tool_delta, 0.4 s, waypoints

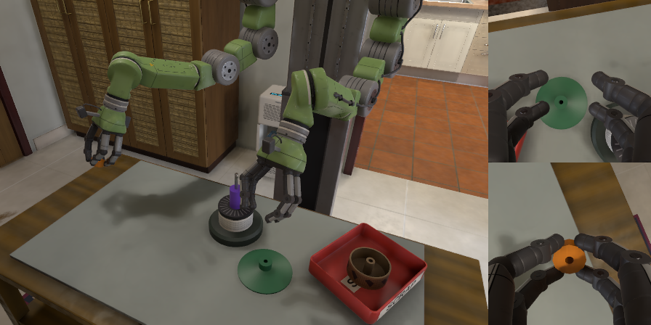R -386 484 763, -36 88 -31, -70 -4 71, 9, tips 19 -12 145, 18 13 146, -18 14 145, -18 -14 145. L 44 431 506, -35 82 -45, -79 0 61, 43, tips 18 30 147, 18 -30 147, -18 -30 146, -18 30 146. Base. Camera 1467, 1 54 84, 100 -2 0

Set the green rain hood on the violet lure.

R500500500500500500491t499508497i500488495m500486494r500513495 L447483589502501497501t500500500i500500500m500500500r500500500 B500500500
